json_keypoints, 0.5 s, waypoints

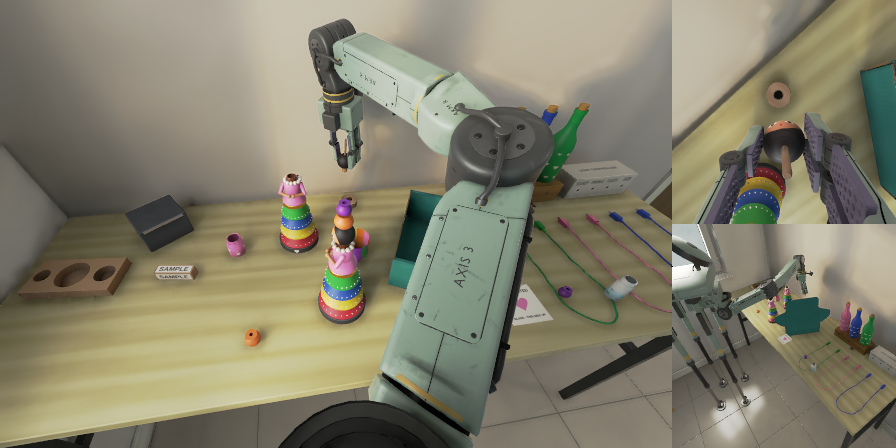R 841 147 186, 16 -8 -98, -33 -94 2, 37. Base. Camera 236 20 546, 70 17 -69, 24 -97 0
{"arm": {"points": [821.8, 156.3, 304.6, 850.2, 173.6, 185.8, 831.4, 119.8, 187.2]}, "base": [0.0, 0.0, 0.000]}

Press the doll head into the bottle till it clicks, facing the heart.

{"arm": {"points": [785.8, 159.2, 358.8, 800.7, 183.3, 239.9, 812.0, 138.5, 241.2]}}
